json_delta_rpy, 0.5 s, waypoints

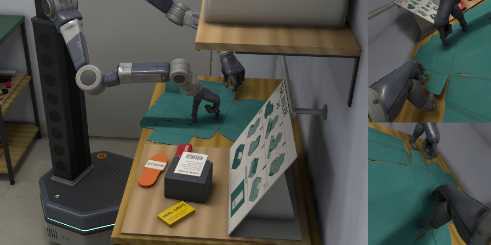R 602 -104 17, 1 0 -100, 62 79 0, 52, tips 15 1 125, 14 91 126, 6 44 74, -10 41 66, -22 39 59. L 612 105 28, 10 -9 -99, -72 68 -14, 31, tips 12 -14 108, 16 -77 107, 6 -43 74, -10 -40 66, -22 -39 60. Base. Camera 1250 -1684 985, -37 78 -50, 90 43 1

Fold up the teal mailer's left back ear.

{"right": {"position": {"x": -2.8, "y": -1.3, "z": -9.9}, "rotation": {"roll": -0.1, "pitch": 0.5, "yaw": 0.2}, "grip": 0.55, "thumb": {"thumb_x": 1.1, "thumb_y": -0.1, "thumb_z": -1.1}, "index": {"index_x": 0.9, "index_y": 2.5, "index_z": -0.5}, "middle": {"middle_x": 0.0, "middle_y": 0.0, "middle_z": -0.3}, "ring": {"ring_x": 0.0, "ring_y": 0.0, "ring_z": 0.2}, "little": {"little_x": 0.4, "little_y": 0.0, "little_z": -0.5}}, "left": {"position": {"x": 6.1, "y": -55.3, "z": 32.1}, "rotation": {"roll": -2.9, "pitch": -2.6, "yaw": 0.4}, "grip": 0.27, "thumb": {"thumb_x": 6.6, "thumb_y": -4.4, "thumb_z": -3.1}, "index": {"index_x": 0.0, "index_y": -0.1, "index_z": 0.0}, "middle": {"middle_x": 0.0, "middle_y": -0.4, "middle_z": -0.1}, "ring": {"ring_x": 0.0, "ring_y": 0.0, "ring_z": -0.7}, "little": {"little_x": 1.0, "little_y": 0.4, "little_z": -0.6}}}
